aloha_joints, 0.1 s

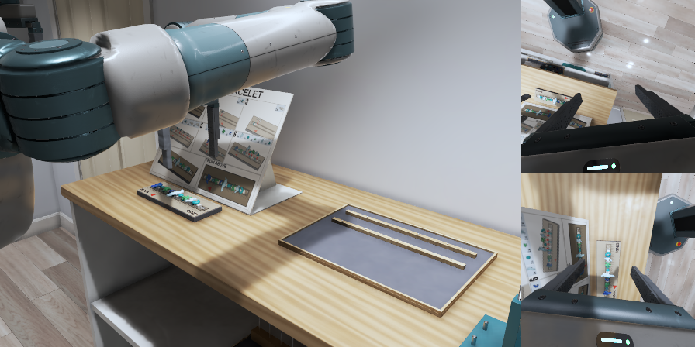R joints 98 30 -97 106 -84 85 -164, 576 -107 137, 0 1 -100, -86 52 0, 110. L joints 115 54 -90 115 -68 101 -116, 502 286 303, 0 0 -100, 0 100 0, 128. Torso joints 703. Base. Camera -302 -592 456, 88 32 -34, 34 -94 -1
[2.002, 0.936, -1.574, 2.008, -1.191, 1.769, -2.032, 1.00, 1.718, 0.522, -1.693, 1.848, -1.467, 1.482, -2.857, 0.86, 0.703, 0.000, 0.000, 0.000]

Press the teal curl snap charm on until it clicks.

[2.002, 0.936, -1.574, 2.007, -1.191, 1.769, -2.033, 1.00, 1.746, 0.437, -1.658, 1.748, -1.418, 1.527, -2.941, 1.00, 0.703, 0.000, 0.000, 0.000]
